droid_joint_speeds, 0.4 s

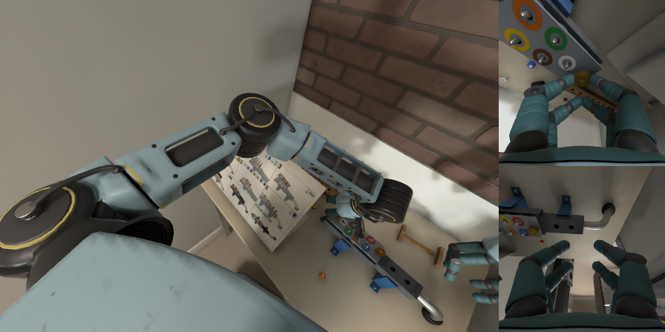R joints 75 74 -78 105 100 -102 138, 377 -343 1052, -33 10 -94, -28 -96 -1, 33, tips 19 -24 131, 19 25 131, -19 24 131, -19 -24 131. L joints 89 -9 -110 77 -105 78 -155, 458 -89 971, 32 14 -94, -41 91 0, 16, tips 19 17 130, 19 -16 131, -19 -6 127, -19 6 127. Torso joints 804. Base. Camera 117 34 1497, 52 31 -80, 50 -86 0

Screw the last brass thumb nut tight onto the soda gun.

[0.00, 0.00, 0.00, 0.00, 0.00, 0.00, 0.00, 0.71, 0.000, 0.000, 0.000, 0.000, 0.000, 0.000, 0.000, 0.000, 0.000, 0.000, 0.000, 0.000, 0.02, 0.05, -0.01, 0.07, -0.03, -0.08, -0.20, 0.99, 0.000, 0.000, 0.000, 0.000, 0.000, 0.000, 0.000, 0.000, 0.000, 0.000, 0.000, 0.000, 0.000, 0.000, 0.000, 0.000]
